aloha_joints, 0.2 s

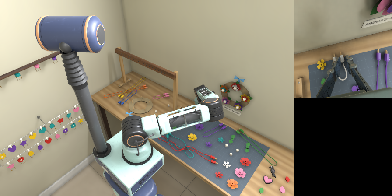R joints 36 83 63 87 -102 49 57, 685 27 38, 38 2 -92, 4 -100 0, 21. Torso joints 408. Base. Camera -325 -507 1123, 51 57 -65, 71 -70 -7
[0.628, 1.457, 1.097, 1.515, -1.779, 0.855, 0.993, 0.15, 0.408, 0.000, 0.000, 0.000]

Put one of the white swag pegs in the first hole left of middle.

[0.626, 1.462, 1.091, 1.511, -1.783, 0.849, 0.995, 0.15, 0.408, 0.000, 0.000, 0.000]
